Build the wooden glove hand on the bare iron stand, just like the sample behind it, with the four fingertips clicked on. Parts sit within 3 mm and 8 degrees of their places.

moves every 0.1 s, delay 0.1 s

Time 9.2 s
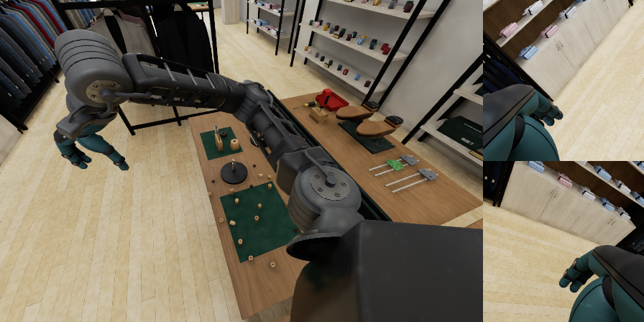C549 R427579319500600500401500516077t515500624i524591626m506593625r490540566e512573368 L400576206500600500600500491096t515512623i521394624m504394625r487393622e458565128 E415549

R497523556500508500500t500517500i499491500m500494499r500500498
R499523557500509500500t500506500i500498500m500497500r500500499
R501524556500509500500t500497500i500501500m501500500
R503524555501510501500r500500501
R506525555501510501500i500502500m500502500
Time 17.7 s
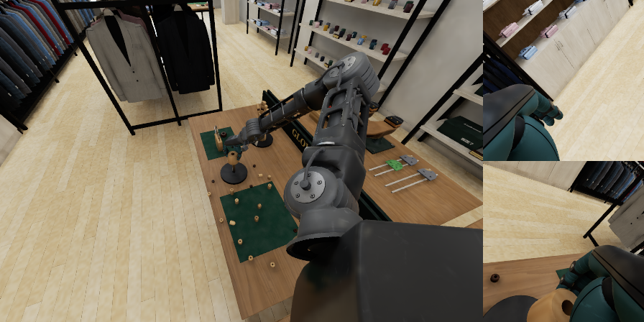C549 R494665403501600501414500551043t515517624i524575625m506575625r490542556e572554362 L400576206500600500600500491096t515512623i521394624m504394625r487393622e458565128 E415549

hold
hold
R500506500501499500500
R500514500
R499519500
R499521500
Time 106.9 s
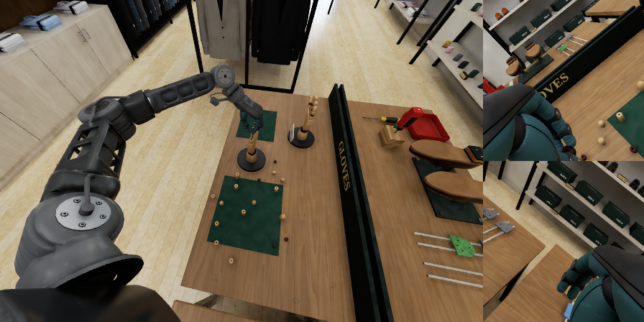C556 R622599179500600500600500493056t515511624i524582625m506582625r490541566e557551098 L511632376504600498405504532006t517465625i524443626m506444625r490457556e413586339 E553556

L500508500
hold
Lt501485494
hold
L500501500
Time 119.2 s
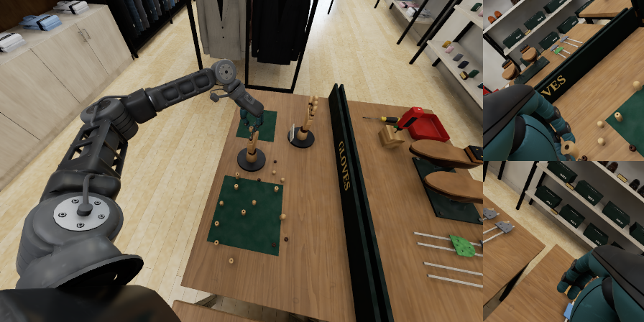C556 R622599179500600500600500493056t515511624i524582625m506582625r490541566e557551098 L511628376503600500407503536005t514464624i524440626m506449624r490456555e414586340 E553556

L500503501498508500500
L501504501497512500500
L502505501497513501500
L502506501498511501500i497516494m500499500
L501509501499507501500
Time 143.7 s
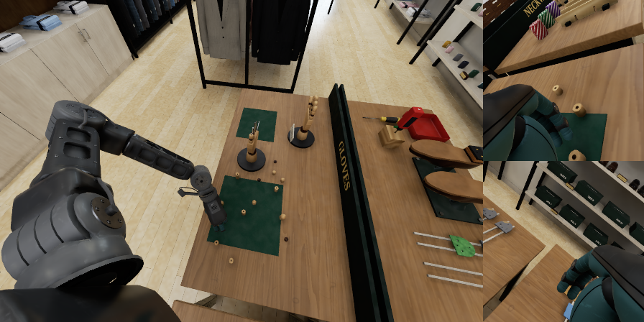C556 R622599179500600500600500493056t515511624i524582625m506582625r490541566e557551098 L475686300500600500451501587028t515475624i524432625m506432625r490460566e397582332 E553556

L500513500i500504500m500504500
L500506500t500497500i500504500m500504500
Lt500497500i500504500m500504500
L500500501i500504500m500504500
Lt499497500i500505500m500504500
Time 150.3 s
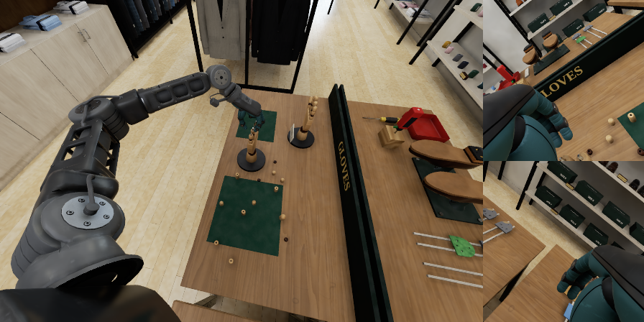C556 R622599179500600501600500493056t515511624i524582625m506582625r490541566e557551098 L509628375505600498402505517027t515474625i523432625m506432625r490460566e409584338 E553556

L477542468501507502500
L480549472500506502500
L484553478500506501500
L487555482501507501500
L491555487501506502500
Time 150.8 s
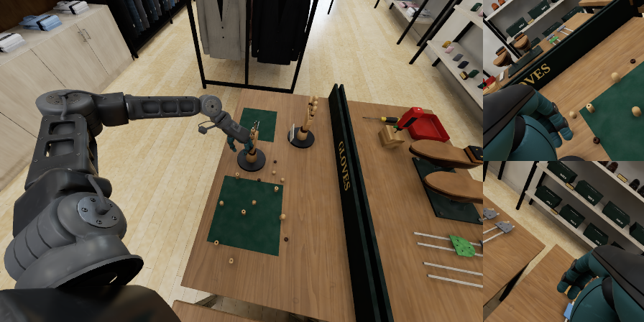C556 R622599179500600500600500493056t515511624i524582625m506582625r490541566e557551098 L498651361502600499404502528027t515474625i523432625m506432625r490460566e399575334 E553556

L495552491500505502500
L498543495500504501500e510522502
L498532498
L500520501501501500500
L500514500
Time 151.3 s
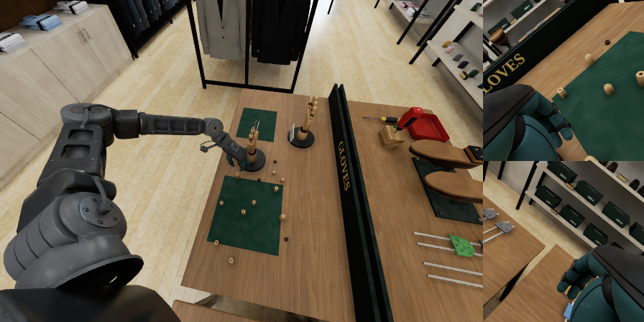C556 R622599179500600500600500493056t515511624i524582625m506582625r490541566e557551098 L496672358500600500406500535027t515474625i523432625m506432625r490460566e402585335 E553556

L500508500
hold
hold
hold
L499509497
L498518494500500499500
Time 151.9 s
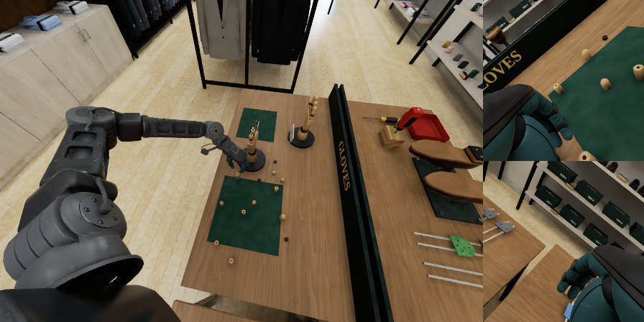C556 R622599179500600500600500493056t515511624i524582625m506582625r490541566e557551098 L496675358500600500406500535027t515474625i523432625m506432625r490460566e403587335 E553556

L498524494
L499523497t500494500i500503501m500504501
L500519499
L500513500i500504500m500505500
L500506500t500495500i500507500m500506500
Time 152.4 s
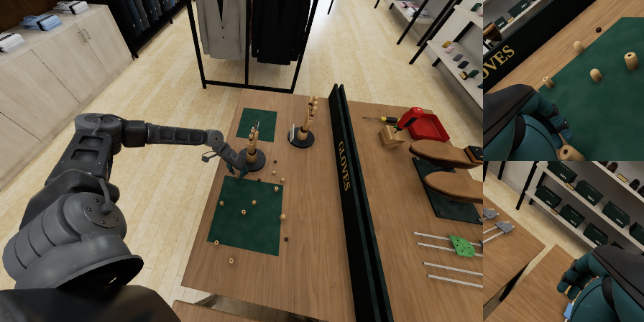C556 R622599179500600500600500493056t515511624i524582625m506582625r490541566e557551098 L495685356501600500406501535020t515470625i524434626m506435626r490460566e404593334 E553556

L500502500t500495500m500506500
Lt500495500i500506500m500505500
Lt500500499i500505499m500500499
Lt501493497m500504498r500500499
Lt502486495i499506498m500506497r500500497
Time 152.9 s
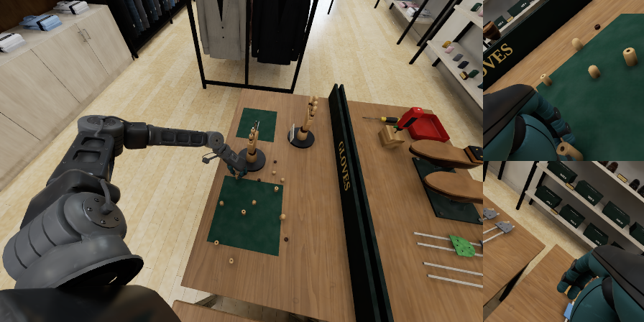C556 R622599179500600500600500493056t515511624i524582625m506582625r490541566e557551098 L495687356501600500407501535011t515467625i524441626m506440626r490460566e405594334 E553556

hold
Lr500500497
Lr500500497
hold
L500498500r500500497
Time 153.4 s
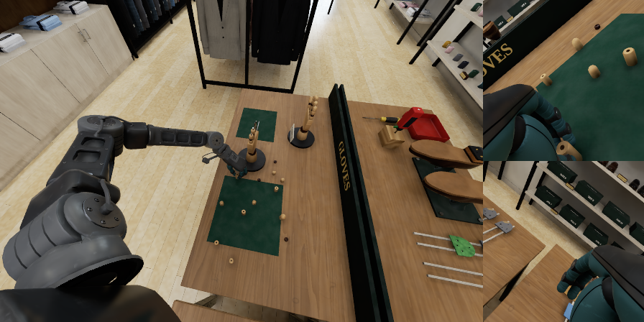C556 R622599179500600500600500493056t515511624i524582625m506582625r490541566e557551098 L495687356501600500407501535009t515465624i524441626m506441625r490460562e405594334 E553556

L500490500
L500479501500499500500i498507498r500499497
L501467502500498500500
L502459504500497500500
L503452505500496499500i499507497r500499498
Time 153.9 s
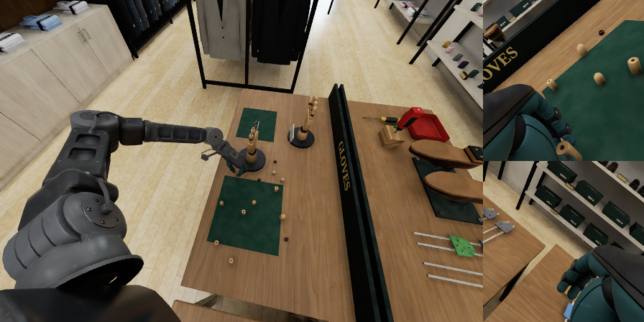C556 R622599179500600500600500493056t515511624i524582625m506582625r490541566e557551098 L495679356501600500406501534009t515465624i524441626m506441625r490459558e403589334 E553556

L504447508500496499500
L506446510500495499500
L508446512499495499500
L509447514499494499500
L510448516499494500500
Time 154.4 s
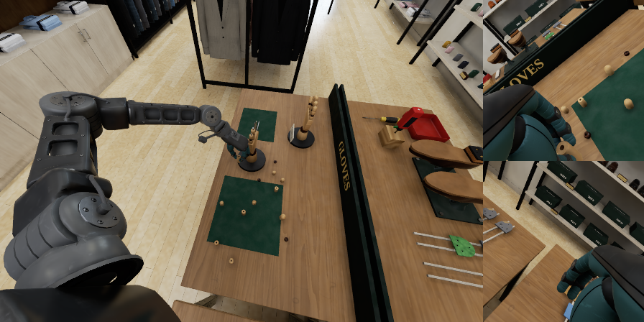C556 R622599179500600500600500493056t515511624i524582625m506582625r490541566e557551098 L498653360502600500404502527009t515465624i524442625m506441625r490458556e399576334 E553556

L511449519500494500500
L513451521500494499500
L515452523500494499500
L516455526499495499500
L519459529499495500500
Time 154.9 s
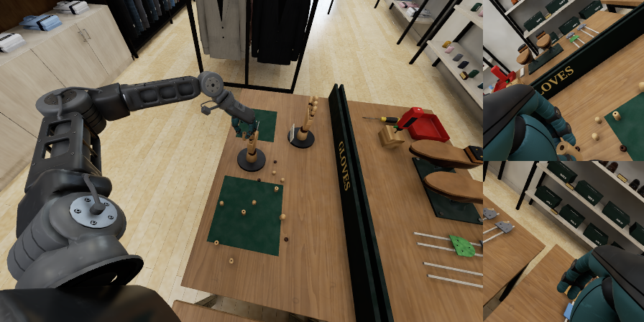C556 R622599179500600500600500493056t515511624i524582625m506582625r490541566e557551098 L504627370503600500401503516009t515465624i524442625m506441625r490458556e401576335 E553556

L520467531500496500500e535520513
L519482528500497500500r499499500
L514496522500498500500
L508507513r500499500
L503510505501499500500
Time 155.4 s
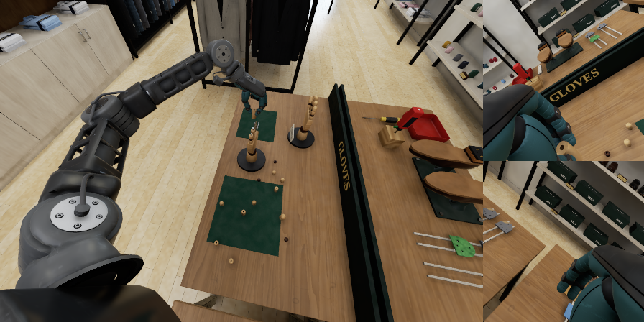C556 R622599179500600500600500493056t515511624i524582625m506582625r490541566e557551098 L513614384504600499401504510009t515465624i524442625m506441625r489457556e416585341 E553556

L500511501
L500509500
L500505500
hold
hold
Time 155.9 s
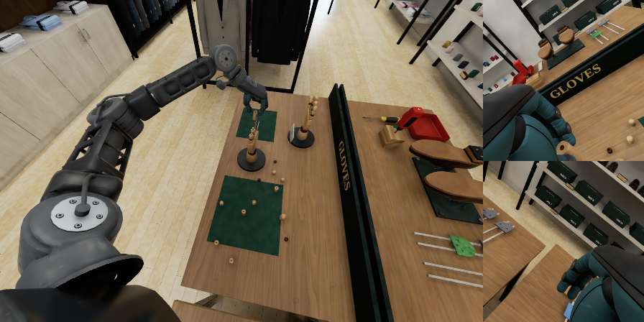C556 R622599179500600500600500493056t515511624i524582625m506582625r490541566e557551098 L514618386504600500400504509009t515465624i524442625m506441625r490457556e417586341 E553556

L500500500
L500502500
L501508501499500500500
L501514502498500500500
L501516502498500500500
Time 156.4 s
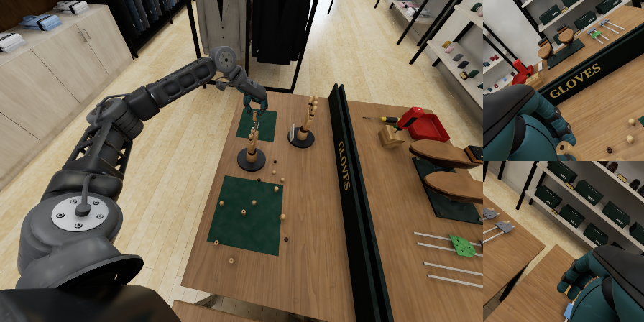C556 R622599179500600500600500493056t515511624i524582625m506582625r490541566e557551098 L514619386504600500400504509009t515465624i524442625m506441625r490457556e417587341 E553556

L501513501
L500508500
hold
hold
hold
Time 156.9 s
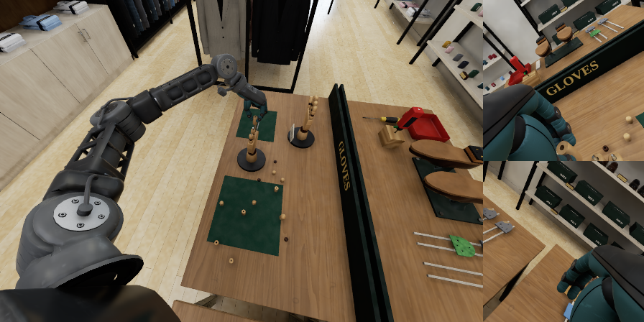C556 R622599179500600500600500493056t515511624i524582625m506582625r490541566e557551098 L514625386504600498400504509009t515465624i524442625m506441625r490457556e418588340 E553556

L500512500
L500525500499500500500
L500534500
L500534500t502491498i498505498m500504499
L500529500t501497499i499502499m500501499
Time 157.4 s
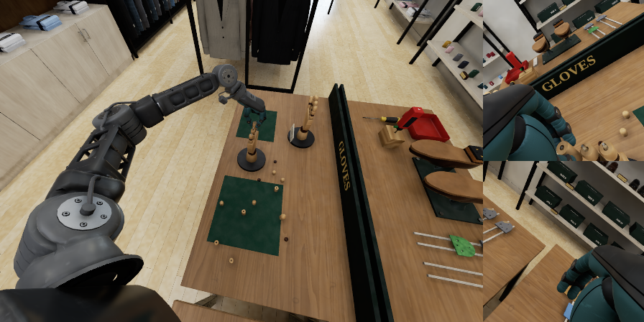C556 R622599179500600500600500493056t515511624i524582625m506582625r490541566e557551098 L514635386504600497400504509009t515465624i524442625m506441625r490457556e418591340 E553556

L500522500t500501500i500499500m500499500
L500512500t500503500i501497500m500497500
L500504500t500505500i500495500m500495500
Lt500508500i500491500m500491500r500500503
Lt500506500i499494500m500494500r500503507
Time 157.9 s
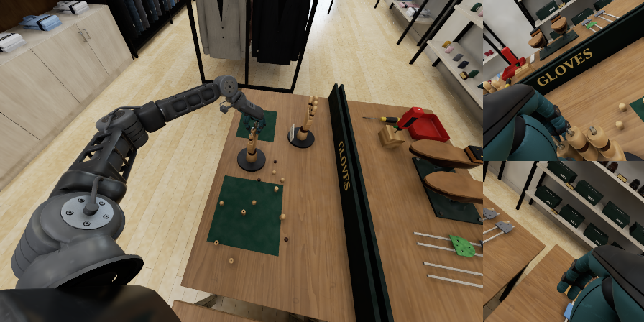C556 R622599179500600500600500493056t515511624i524582625m506582625r490541566e557551098 L514642386504600497400504509018t515469624i524437625m506437625r490457556e418594339 E553556

Lr500503508
Lr500501506
L500492500r500501505
L500481500t500498500i500502500m500502500r500500505
L500467500500499500500t500496500r500500502
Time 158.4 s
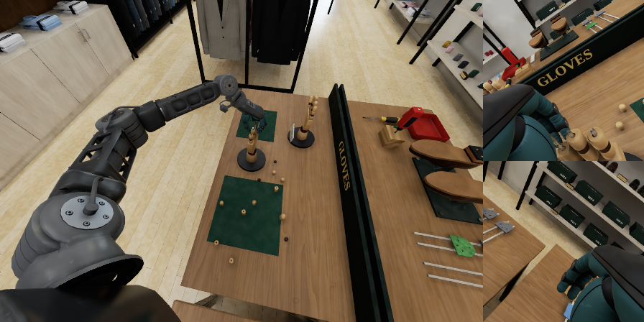C556 R622599179500600500600500493056t515511624i524582625m506582625r490541566e557551098 L514640386504600497400504509027t515474624i524432625m506432625r490460566e418593339 E553556

L501459499t501491498i500504499m500504499r500500498
L504464489499496501500t500499500i500501500m500501500r500500498
L509476474499492502500
L511501464499488502500e485488498
L512524461499487503500
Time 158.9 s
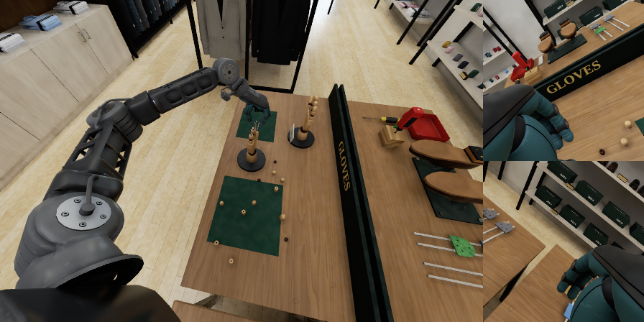C556 R622599179500600500600500493056t515511624i524582625m506582625r490541566e557551098 L517625379502600497400502501021t515470624i524435625m506435625r490460566e416588340 E553556

L511540463498486503500
L510546467498485503500
L508549471499484503500
L507551475499484504500
L506552479499485503500
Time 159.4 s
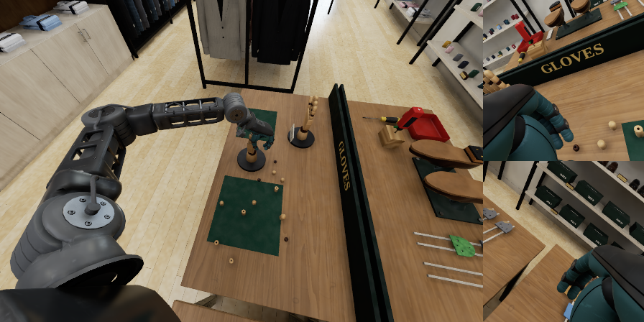C556 R622599179500600500600500493056t515511624i524582625m506582625r490541566e557551098 L521646362497600495403496475022t515471624i524434625m506435625r490460566e412589338 E553556

L504554483499485503500
L501552487499487503500
L500547491499489502500
L500537495500493501500
L499528497500495501500
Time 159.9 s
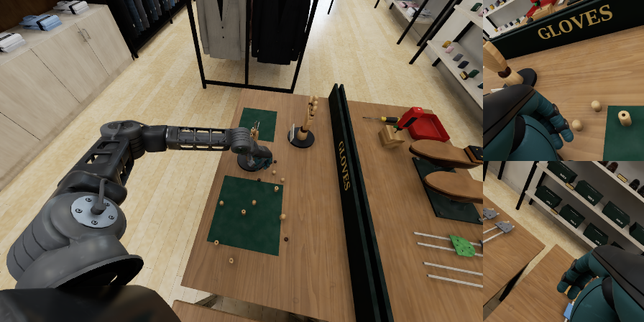C556 R622599179500600500600500493056t515511624i524582625m506582625r490541566e557551098 L522672355494600492412491454022t515471624i524434625m506435625r490460566e416600336 E553556

L499519499
L500513500
L500507500
hold
hold
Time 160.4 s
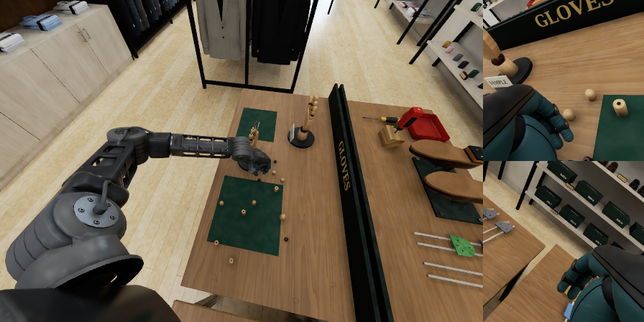C556 R622599179500600500600500493056t515511624i524582625m506582625r490541566e557551098 L522680354494599492413491451022t515471624i524434625m506435625r490460566e417605334 E553556

L499510499499500499500
L499520497497500497500
L499526496496500496500
L499524496497500496500
L499519497
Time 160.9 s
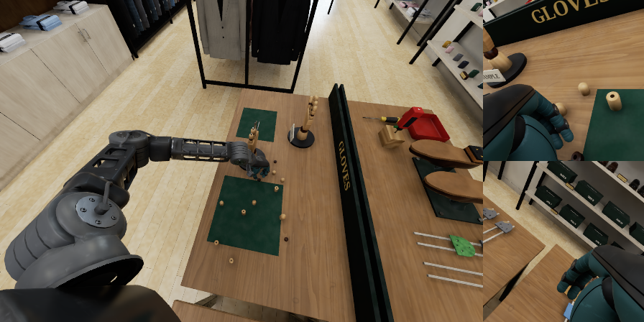C556 R622599179500600500600500493056t515511624i524582625m506582625r490541566e557551098 L522687353498599488413492452022t515471624i524434625m506435625r490460566e417607333 E553556

L500513498
L500507499
hold
L499501500
hold
Lt500496500i500505500m500504500
hold
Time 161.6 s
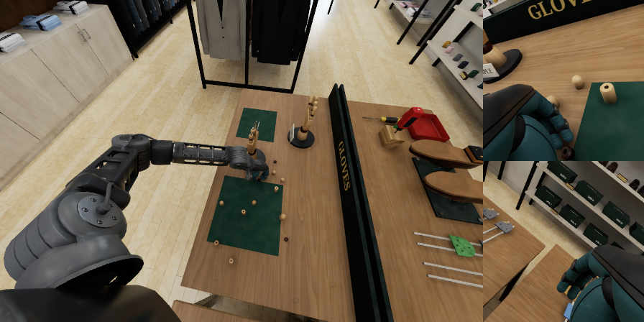C556 R622599179500600500600500493056t515511624i524582625m506582625r490541566e557551098 L522692352499599487413493452022t515471624i524434625m506435625r490460566e418610332 E553556

Lt500496500i500505500m500504500
L499501500t500496500i500505500m500504500
Lt500496500i500505500m500504501
Lt500496500m500504501
Lt500499500i500502499m500499500
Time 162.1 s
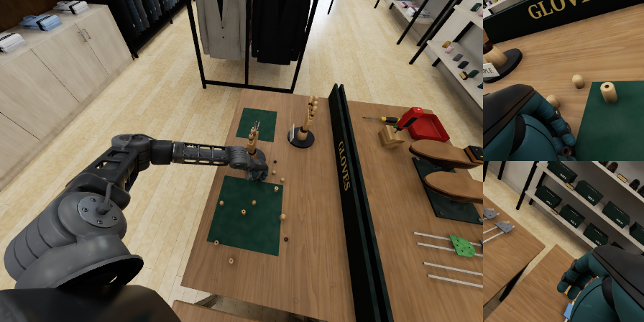C556 R622599179500600500600500493056t515511624i524582625m506582625r490541566e557551098 L522692353499599487413493452010t515466624i524441626m506441625r490460566e418610332 E553556

Lt501494498i499503499m500501499
Lt501488496i499506498m500504498r500500497
Lt501485495i498507498m499506498
Lt501487495m499506497r500500497
Lt502487496i498508497m499507497r500500497
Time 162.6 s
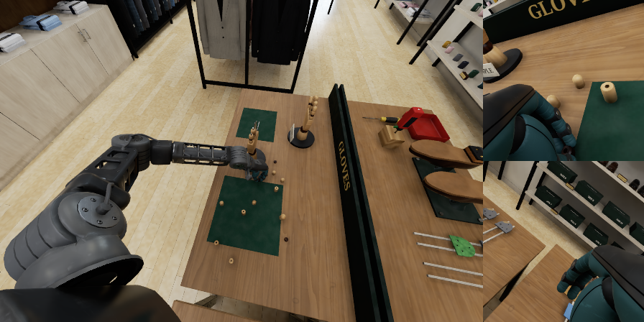C556 R622599179500600500600500493056t515511624i524582625m506582625r490541566e557551098 L522692353499599487413493452007t515464624i524442626m506442625r490460563e418610332 E553556

hold
Li499509497r500500497
L500501500m500505498r500499497
hold
hold
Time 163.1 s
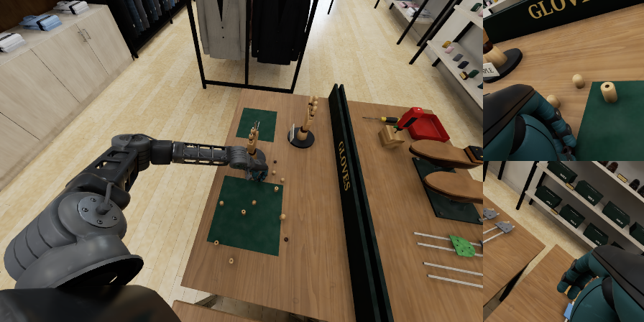C556 R622599179500600500600500493056t515511624i524582625m506582625r490541566e557551098 L522692353499599487413493452006t515464624i524443626m505443624r490459559e418610332 E553556

Lr500499498
hold
hold
L500489499500501500500r500499499
L500475499501502499500
L500460502501504499500t501490497i498507498m501503499
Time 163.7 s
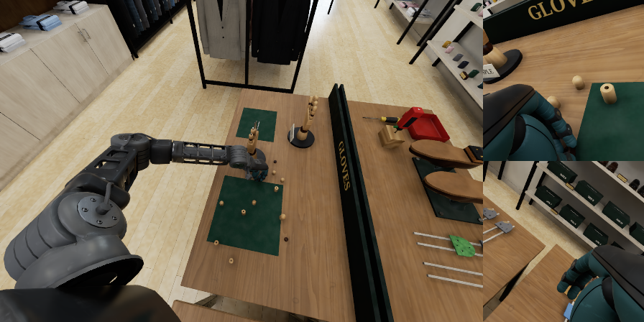C556 R622599179500600500600500493056t515511624i524582625m506582625r490541566e557551098 L522689352499599487412493452004t515462624i525444625m505443625r490457556e418609332 E553556

L500453503502507499500m500505498
L500445505502509499500t501494498i499503499m500504499
L498442506503511498500t501493498i499505499m500503499
L497440510503512498500t500502502i500502501m501501502r500503510
L496441513503513498500t500502502m500502502
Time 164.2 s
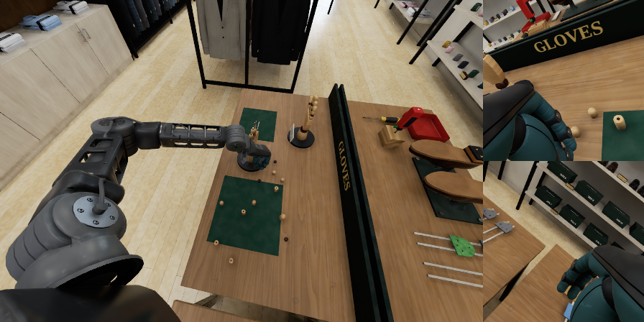C556 R622599179500600501600500493056t515511624i524582625m506582625r490541566e557551098 L521663355500600492406497465000t515456622i523448625m506447624r490457556e412597336 E553556

L496442517503513498500t500500502i500502500
L495446520503512498500t500497499i500504499m500502499
L497465516502508499500t501491497i499505498m500504498r500499498
L499486507t500496499i499503499m500502499r500500497
Lt500496499r500500497
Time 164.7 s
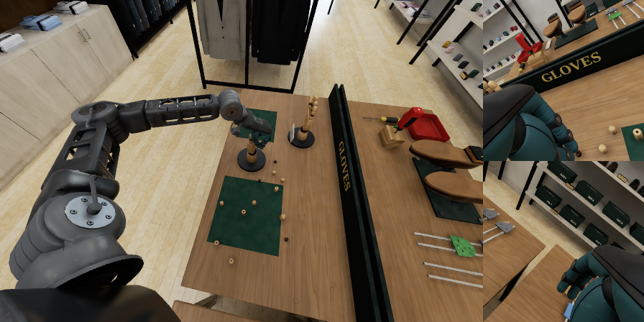C556 R622599180500600501600500493056t515511624i524582625m506582625r490541566e557551098 L519639363501600497401501483000t515457624i524450626m506449625r490460564e408586338 E553556

Lr500500497
Lr500499498
L500500500t500497499
hold
hold
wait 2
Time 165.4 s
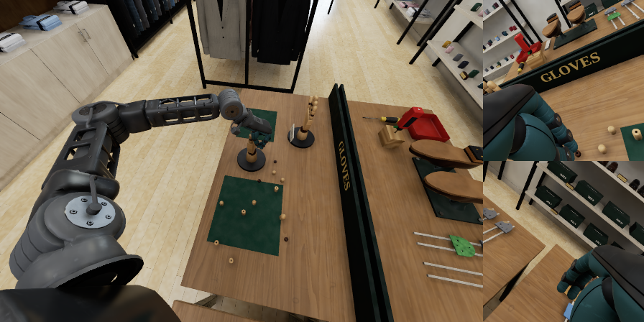C556 R622599179500600500600500493056t515511624i524582625m506582625r490541566e557551098 L519639363501600496401501483000t515458624i524449626m506449625r490459561e409586338 E553556

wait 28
L501510497500498500500m500501499
L502522493500496501500t500501500i500498500m500497500r500500502
L504536487499492501500t500509500i500490500m500490500r500501504
L505544485499488502500t500513500i501486501m500487500r500501505
L505550485498486502500t500512500i500488500
